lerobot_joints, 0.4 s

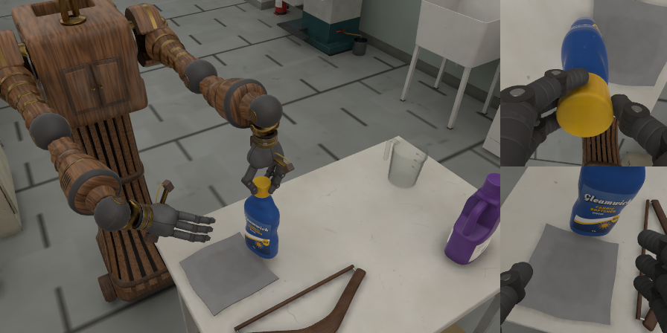R joints 77 -10 12 49 -86 -18, 741 70 250, -7 78 -62, 92 29 26, 91, tips 0 -55 145, 23 54 147, 0 54 147, -23 54 147. L joints 84 3 21 0 -108 93, 759 271 303, -4 1 -100, 10 -100 -1, 41, tips 0 31 144, 23 -5 147, 0 -27 147, -23 -23 146. Torso joints 831. Camera 1461 -157 1049, -67 37 -64, 50 87 -2
{"right_j1.pos": 76.8, "right_j2.pos": -10.2, "right_j3.pos": 12.0, "right_j4.pos": 49.3, "right_j5.pos": -85.6, "right_j6.pos": -17.5, "right_grip.pos": 72, "right_thumb_x.pos": 0.0, "right_thumb_y.pos": -55.2, "right_thumb_z.pos": 144.8, "right_index_x.pos": 23.0, "right_index_y.pos": 53.9, "right_index_z.pos": 146.9, "right_middle_x.pos": 0.0, "right_middle_y.pos": 53.8, "right_middle_z.pos": 146.9, "right_ring_x.pos": -23.0, "right_ring_y.pos": 53.8, "right_ring_z.pos": 146.9, "left_j1.pos": 84.0, "left_j2.pos": 2.7, "left_j3.pos": 21.3, "left_j4.pos": -0.3, "left_j5.pos": -107.5, "left_j6.pos": 92.9, "left_grip.pos": 32, "left_thumb_x.pos": 0.0, "left_thumb_y.pos": 31.5, "left_thumb_z.pos": 144.2, "left_index_x.pos": 23.0, "left_index_y.pos": -5.2, "left_index_z.pos": 146.5, "left_middle_x.pos": 0.0, "left_middle_y.pos": -27.0, "left_middle_z.pos": 146.5, "left_ring_x.pos": -23.0, "left_ring_y.pos": -22.7, "left_ring_z.pos": 146.4, "t1.pos": 831.0}

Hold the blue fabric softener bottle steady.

{"right_j1.pos": 67.2, "right_j2.pos": -11.4, "right_j3.pos": 20.2, "right_j4.pos": 55.5, "right_j5.pos": -77.8, "right_j6.pos": -9.2, "right_grip.pos": 73, "right_thumb_x.pos": 0.0, "right_thumb_y.pos": -55.6, "right_thumb_z.pos": 144.7, "right_index_x.pos": 23.0, "right_index_y.pos": 54.2, "right_index_z.pos": 146.9, "right_middle_x.pos": 0.0, "right_middle_y.pos": 54.2, "right_middle_z.pos": 146.9, "right_ring_x.pos": -23.0, "right_ring_y.pos": 54.2, "right_ring_z.pos": 146.9, "left_j1.pos": 82.7, "left_j2.pos": -0.2, "left_j3.pos": 24.3, "left_j4.pos": 0.9, "left_j5.pos": -108.9, "left_j6.pos": 128.3, "left_grip.pos": 21, "left_thumb_x.pos": 0.0, "left_thumb_y.pos": 1.8, "left_thumb_z.pos": 133.2, "left_index_x.pos": 23.0, "left_index_y.pos": 1.2, "left_index_z.pos": 143.5, "left_middle_x.pos": 0.0, "left_middle_y.pos": -6.0, "left_middle_z.pos": 139.6, "left_ring_x.pos": -23.0, "left_ring_y.pos": -1.7, "left_ring_z.pos": 138.5, "t1.pos": 832.3}
